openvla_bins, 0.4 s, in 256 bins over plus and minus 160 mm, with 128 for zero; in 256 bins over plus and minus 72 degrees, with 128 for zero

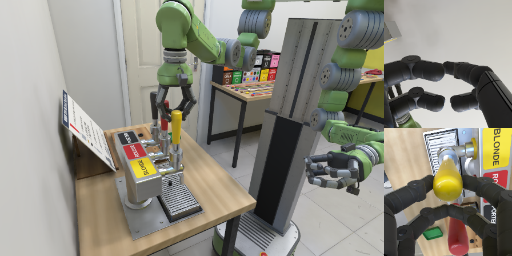R -50 -39 628, -4 89 45, -94 12 -32, 24, tips 19 -19 146, 18 20 145, -18 5 140, -18 -5 140. L 283 121 502, -91 28 -29, 33 10 -94, 0, tips 0 0 147, 18 -11 108, -18 -11 108, -18 11 108. Base. Camera 605, 4 -89 -45

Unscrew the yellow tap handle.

120 132 119 132 48 88 19 128 128 128 128 128 128 128 128 128 128 128 128 128 128 128 128 128 128 0 128 128 128 128 128 128 128 128 128 128 128 128 128 128 128
